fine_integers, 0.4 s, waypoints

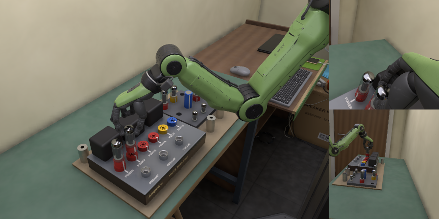R 611 -157 169, 9 19 -98, 96 -29 4, 22, tips 15 27 124, 24 64 126, 6 63 125, -10 43 56. Base. Camera 635 435 653, -17 -80 -58, -98 21 -1
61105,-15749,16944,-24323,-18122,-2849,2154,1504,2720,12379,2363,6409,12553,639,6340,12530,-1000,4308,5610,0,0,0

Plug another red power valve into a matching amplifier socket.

61059,-15702,15795,-24264,-18235,-2814,672,1551,4303,11903,2246,5631,12343,605,5589,12223,-999,4316,5612,1,0,3
